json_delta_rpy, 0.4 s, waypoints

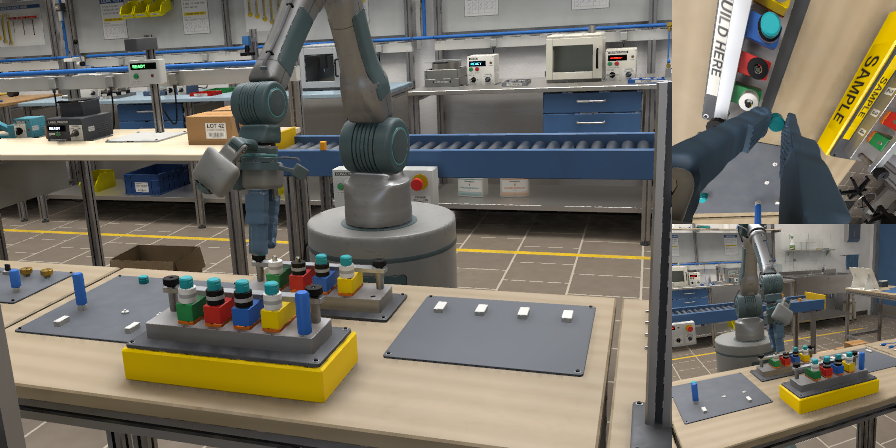R 484 -142 118, 20 -3 -98, 97 -10 20, 18. Base. Camera 1765 273 496, -95 -20 -25, -19 98 -6

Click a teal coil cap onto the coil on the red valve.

{"arm": {"position": {"x": -25.3, "y": 54.7, "z": -7.9}, "rotation": {"roll": 0.3, "pitch": 0.0, "yaw": -2.7}, "grip": 0.10}, "base": {"forward": -0.1, "left": 0.0, "turn_left": 0.0}}
